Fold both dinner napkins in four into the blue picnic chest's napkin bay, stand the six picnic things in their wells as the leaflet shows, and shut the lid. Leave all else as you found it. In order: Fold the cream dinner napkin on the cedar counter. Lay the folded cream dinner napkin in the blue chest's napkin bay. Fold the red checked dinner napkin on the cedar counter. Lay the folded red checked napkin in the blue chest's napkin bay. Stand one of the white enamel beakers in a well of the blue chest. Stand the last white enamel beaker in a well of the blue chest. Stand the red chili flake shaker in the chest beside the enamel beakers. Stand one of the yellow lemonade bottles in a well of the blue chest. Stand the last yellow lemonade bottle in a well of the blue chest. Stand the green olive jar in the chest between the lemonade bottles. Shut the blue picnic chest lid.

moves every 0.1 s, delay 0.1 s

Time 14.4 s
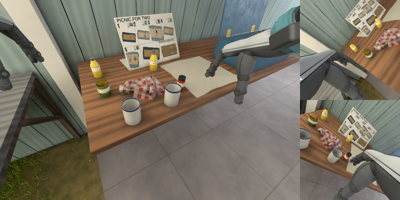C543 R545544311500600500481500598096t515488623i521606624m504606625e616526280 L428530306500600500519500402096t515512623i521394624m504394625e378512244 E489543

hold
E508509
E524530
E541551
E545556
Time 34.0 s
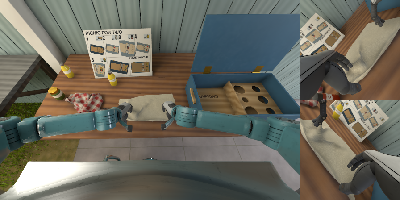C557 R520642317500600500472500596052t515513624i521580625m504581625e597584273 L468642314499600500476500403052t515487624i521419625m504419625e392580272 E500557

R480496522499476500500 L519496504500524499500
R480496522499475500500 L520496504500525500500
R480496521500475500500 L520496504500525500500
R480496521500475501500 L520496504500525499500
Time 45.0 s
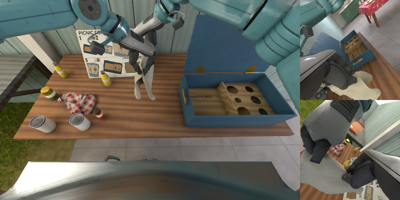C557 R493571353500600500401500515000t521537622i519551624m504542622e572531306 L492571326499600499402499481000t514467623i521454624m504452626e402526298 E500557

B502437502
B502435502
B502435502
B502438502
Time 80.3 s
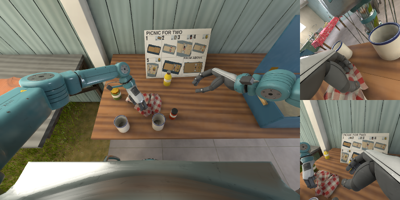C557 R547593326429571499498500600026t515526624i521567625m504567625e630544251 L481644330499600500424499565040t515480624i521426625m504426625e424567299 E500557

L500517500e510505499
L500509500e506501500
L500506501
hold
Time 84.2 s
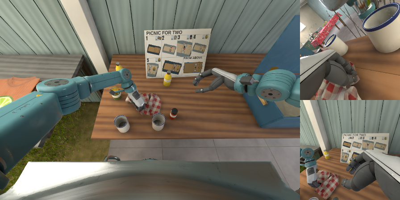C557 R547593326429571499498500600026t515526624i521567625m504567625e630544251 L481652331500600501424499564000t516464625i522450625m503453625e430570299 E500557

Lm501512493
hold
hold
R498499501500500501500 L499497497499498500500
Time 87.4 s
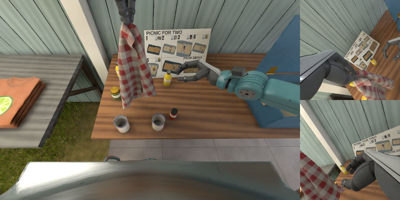C557 R527580331406535499499500600026t515526624i521567625m504567625e625554259 L484530329500600500467500406000t518463625i522449626m503454625e405490285 E500557

hold
hold
hold
hold
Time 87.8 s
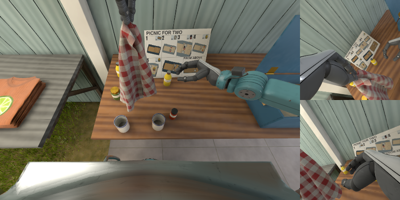C557 R527580331406535499499500600026t515526624i521567625m504567625e625554259 L484530329500600500467500406000t518463625i522449626m503454625e405490284 E500557

hold
hold
hold
hold
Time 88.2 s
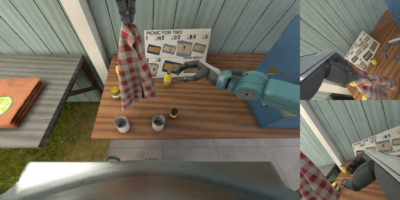C557 R527580331406535499499500600026t515526624i521567625m504567625e625554259 L484530329500600500467500406000t518463625i522449626m503454625e405490284 E500557

hold
hold
hold
hold
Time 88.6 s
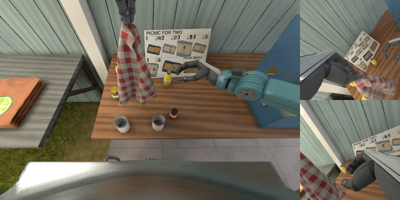C557 R527580331406535499499500600026t515526624i521567625m504567625e625554259 L484530329500600500467500406000t518463625i522449626m503454625e405490284 E500557

hold
hold
hold
hold
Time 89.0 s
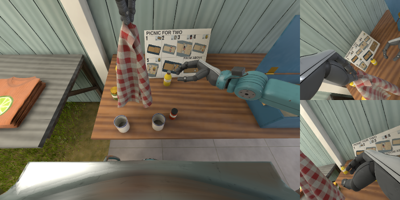C557 R527580331406535499499500600026t515526624i521567625m504567625e625554259 L484530329500600500467500406000t518463625i522449626m503454625e405490284 E500557

hold
hold
hold
hold
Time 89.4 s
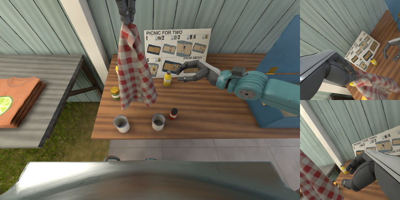C557 R527580331406535499499500600026t515526624i521567625m504567625e625554259 L484530329500600500467500406000t518463625i522449626m503454625e405490284 E500557

hold
hold
hold
hold
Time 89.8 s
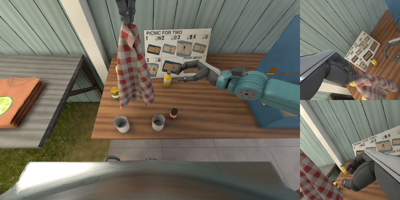C557 R527580331406535499499500600026t515526624i521567625m504567625e625554259 L484530329500600500467500406000t518463625i522449626m503454625e405490284 E500557

hold
hold
hold
hold
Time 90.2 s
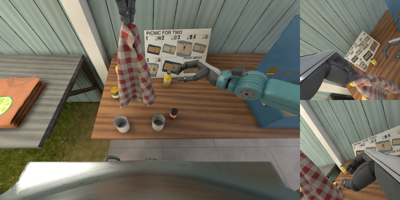C557 R527580331406535499499500600026t515526624i521567625m504567625e625554259 L484530329500600500467500406000t518463625i522449626m503454625e405490284 E500557

hold
hold
hold
hold
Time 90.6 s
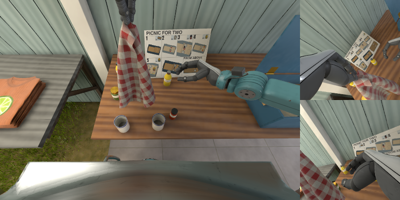C557 R527580331406535499499500600026t515526624i521567625m504567625e625554259 L484530329500600500467500406000t518463625i522449626m503454625e405490284 E500557

hold
hold
hold
hold
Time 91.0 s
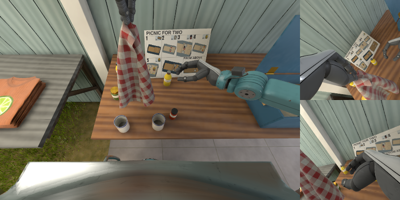C557 R527580331406535499499500600026t515526624i521567625m504567625e625554259 L484530329500600500467500406000t518463625i522449626m503454625e405490284 E500557

hold
hold
hold
hold
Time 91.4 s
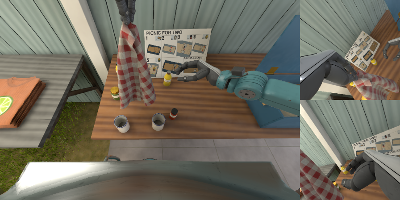C557 R527580331406535499499500600026t515526624i521567625m504567625e625554259 L484530329500600500467500406000t518463625i522449626m503454625e405490284 E500557

hold
hold
hold
hold
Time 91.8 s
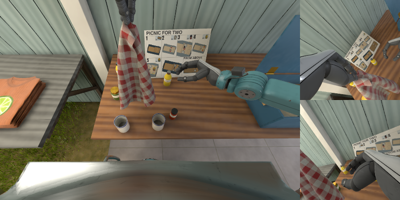C557 R527580331406535499499500600026t515526624i521567625m504567625e625554259 L484530329500600500467500406000t518463625i522449626m503454625e405490284 E500557

hold
hold
hold
hold
